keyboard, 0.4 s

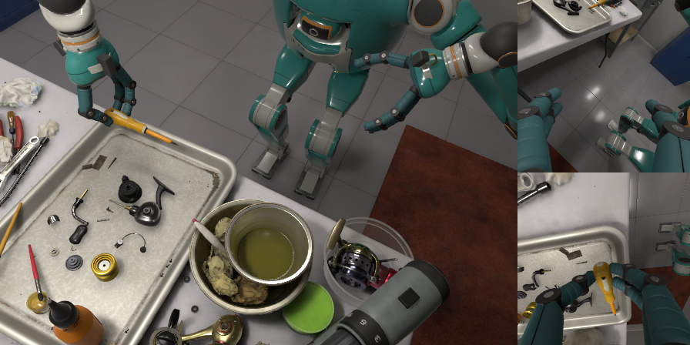R -217 548 509, 13 99 -7, 51 -1 86, 17, tips 0 -18 145, 12 15 146, -12 18 146. L 263 513 571, -75 65 13, -14 -34 93, 121, tips 0 70 146, 12 -68 147, -12 -68 147. Camera 1375, 8 81 58, 100 -9 0

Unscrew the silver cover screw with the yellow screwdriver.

R> d4 r23 s8 k8 q11 j6 x15 L> x12 thumb 0 -4 0 index 0 6 0 middle 0 6 0
